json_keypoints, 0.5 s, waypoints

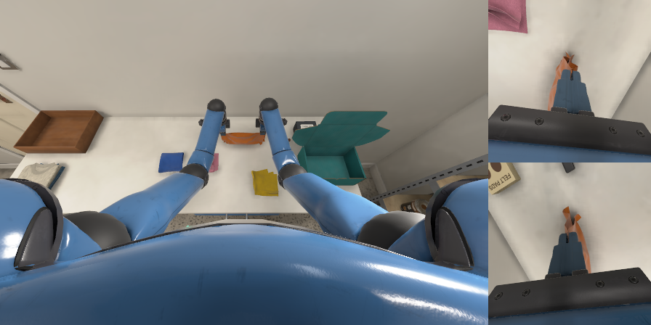R 653 -103 116, 17 0 -99, -99 0 -17, 2. L 655 117 108, 16 0 -99, 99 0 16, 2. Base. Head 0 63. Camera 94 0 842, 45 0 -89, 0 -100 0
{"right": {"points": [632.9, -103.2, 234.4, 663.6, -103.2, 117.9, 641.9, -103.1, 114.3]}, "left": {"points": [635.5, 117.4, 226.1, 666.0, 117.4, 109.5, 644.1, 117.4, 105.9]}, "base": [0.0, 0.0, 0.000], "head": [0.000, 1.098]}

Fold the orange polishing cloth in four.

{"right": {"points": [589.3, -102.4, 203.3, 627.3, -102.3, 89.0, 607.9, -102.2, 84.3]}, "left": {"points": [593.3, 116.9, 195.7, 631.2, 116.9, 81.4, 611.8, 116.9, 76.7]}, "base": [0.0, 0.1, 0.000]}
